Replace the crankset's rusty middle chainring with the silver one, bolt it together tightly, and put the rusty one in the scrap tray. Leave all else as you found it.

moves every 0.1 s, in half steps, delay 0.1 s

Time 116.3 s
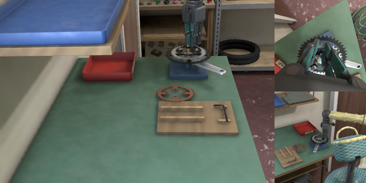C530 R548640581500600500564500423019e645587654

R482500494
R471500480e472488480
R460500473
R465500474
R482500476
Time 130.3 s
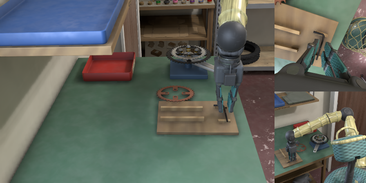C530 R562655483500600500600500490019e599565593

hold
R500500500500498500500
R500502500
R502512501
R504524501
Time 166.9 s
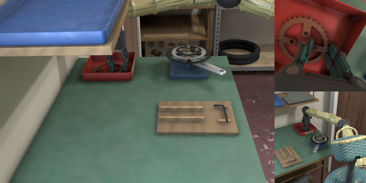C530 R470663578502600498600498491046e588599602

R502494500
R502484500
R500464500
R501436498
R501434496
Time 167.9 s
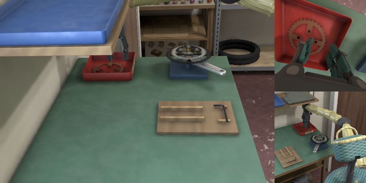C530 R470651578502600498600498491050e588594600

R522498462500500500540e510492514
R535498442500500500540e513486519
R547498423500500500540e517480520
R558496410500500500520e519476520
R565496404e516476517
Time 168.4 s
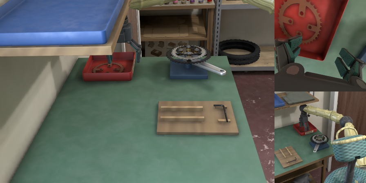C530 R479650564502600498600498491111e591591604

R570496407e518476516
R575496410e518476514
R580492415e517476512
R585488418e520476514
R588480423e521470511
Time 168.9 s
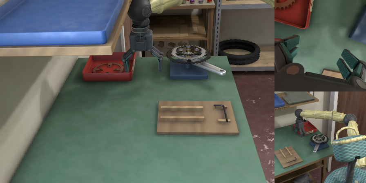C530 R499649540502600499600498491112e597584609

R590472431e521470511
R583466443e521472509
R573468451e518478508
R554476466
R536484477
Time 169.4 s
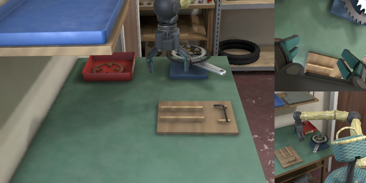C530 R521642524502600498600498491112e603576612

R518492488
hold
hold
hold
R500498500
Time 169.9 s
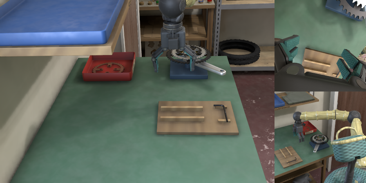C530 R524641522502600498600497491112e604574612

hold
hold
hold
hold
hold
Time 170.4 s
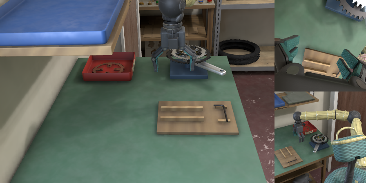C530 R524640522503600498600497491112e604574612

hold
hold
hold
hold
hold
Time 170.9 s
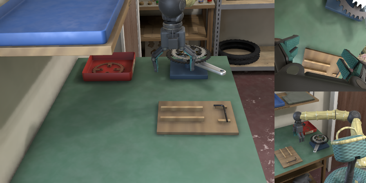C530 R524640522503600498600497491112e604574612

done
